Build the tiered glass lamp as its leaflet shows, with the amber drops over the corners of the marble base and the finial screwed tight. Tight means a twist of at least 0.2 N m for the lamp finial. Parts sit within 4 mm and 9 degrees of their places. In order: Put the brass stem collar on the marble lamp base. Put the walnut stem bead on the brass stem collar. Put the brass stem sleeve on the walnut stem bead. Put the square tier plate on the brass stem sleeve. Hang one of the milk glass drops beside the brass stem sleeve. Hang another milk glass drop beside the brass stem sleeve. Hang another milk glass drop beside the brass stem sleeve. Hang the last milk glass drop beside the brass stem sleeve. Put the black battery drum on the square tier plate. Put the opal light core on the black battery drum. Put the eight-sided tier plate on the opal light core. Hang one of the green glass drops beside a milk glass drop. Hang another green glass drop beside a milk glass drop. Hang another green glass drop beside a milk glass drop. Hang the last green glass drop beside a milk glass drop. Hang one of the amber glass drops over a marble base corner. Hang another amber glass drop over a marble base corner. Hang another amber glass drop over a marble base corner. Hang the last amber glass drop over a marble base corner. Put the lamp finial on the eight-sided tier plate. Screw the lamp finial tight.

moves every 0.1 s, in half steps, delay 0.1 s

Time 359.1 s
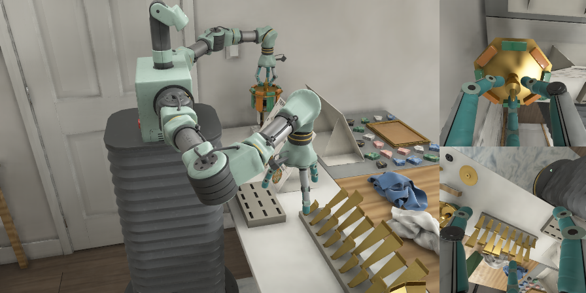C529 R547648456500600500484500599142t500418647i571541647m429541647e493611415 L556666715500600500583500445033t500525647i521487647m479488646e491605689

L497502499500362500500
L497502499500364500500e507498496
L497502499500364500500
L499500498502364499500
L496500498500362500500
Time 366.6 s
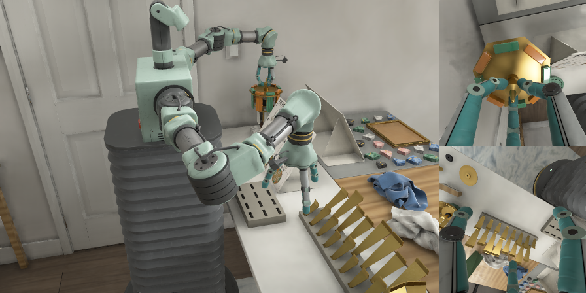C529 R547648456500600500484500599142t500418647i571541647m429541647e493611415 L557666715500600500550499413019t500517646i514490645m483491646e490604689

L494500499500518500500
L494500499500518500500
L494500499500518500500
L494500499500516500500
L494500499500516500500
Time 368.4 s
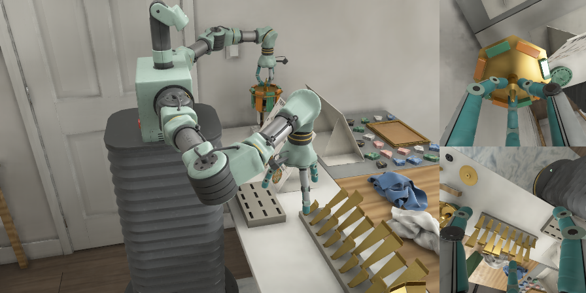C529 R547648456500600500484500599142t500418647i571541647m429541647e493611415 L557666715500600499533499406023t500519646i516490647m482490646e491604689

Lt500503499i503499499m498498499
Lt500509500i508496500m493495500
Lt500517500i516491499m486492500
Lt500514501i513492500
hold
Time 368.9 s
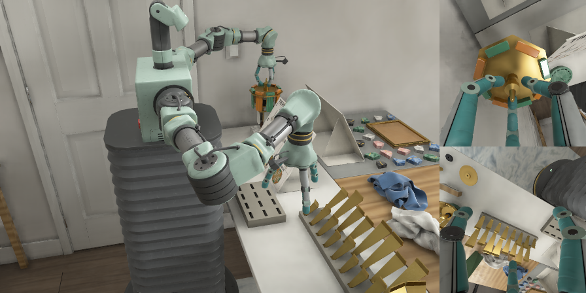C529 R547648456500600500484500599142t500418647i571541647m429541647e493611415 L557666715500600499533499405047t500532646i528484646m473484646e491604689

Lt500503500
hold
Lt500501500
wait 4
L496486498
L496462498
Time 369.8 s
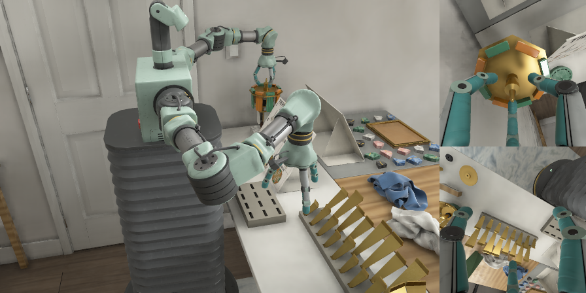C529 R547648456500600500484500599142t500418647i571541647m429541647e493611415 L557665715500600499533499405059t500538646i533481646m467481646e491603689

L486436490
L473418479
L452416461
L432424444
L413440429
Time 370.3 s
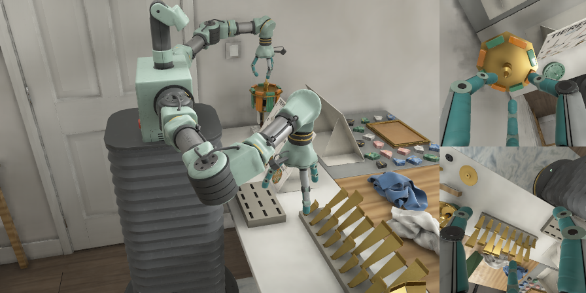C529 R547648456500600500484500599142t500418647i571541647m429541647e493611415 L550650709501600499533499405060t500538646i533481646m467481646e481595692

L404458421
L407474423
L421486434
L445494454
L471500476
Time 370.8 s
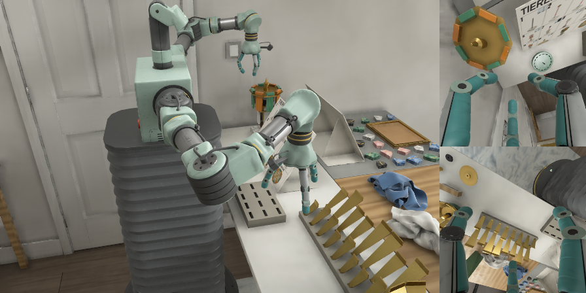C529 R547648456500600500484500599142t500418647i571541647m429541647e493611415 L533643695501600500533500405060t500538646i533481646m467481646e463596697

hold
hold
hold
hold
hold
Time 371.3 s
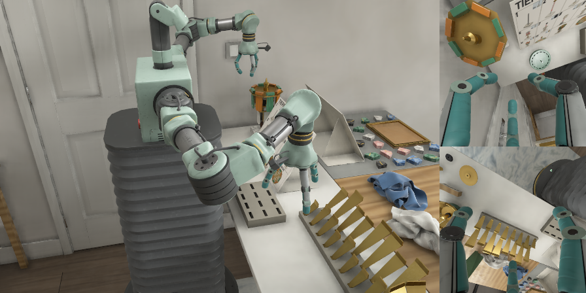C529 R547648456500600500484500599142t500418647i571541647m429541647e493611415 L532644694500600499533499405060t500538646i533481646m467481646e462596698

hold
hold
hold
hold
hold
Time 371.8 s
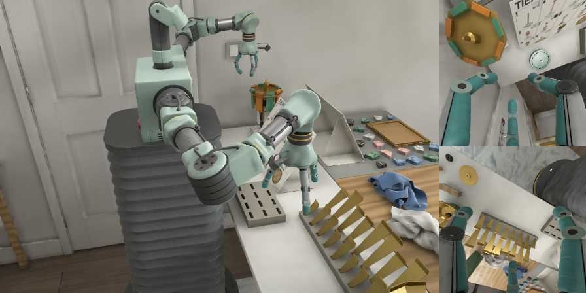C529 R547648456500600500484500599142t500418647i571541647m429541647e493611415 L532644694500600499533499405060t500538646i533481646m467481646e462596698

hold
hold
hold
hold
hold
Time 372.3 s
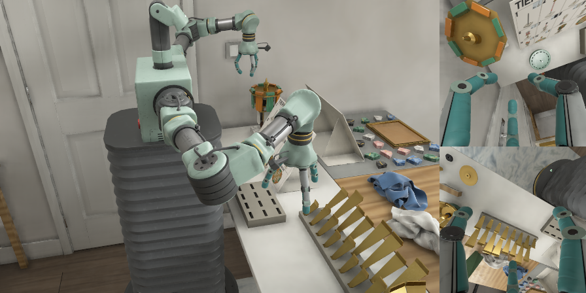C529 R547648456500600500484500599142t500418647i571541647m429541647e493611415 L532644694500600499533499405060t500538646i533481646m467481646e462596698

done
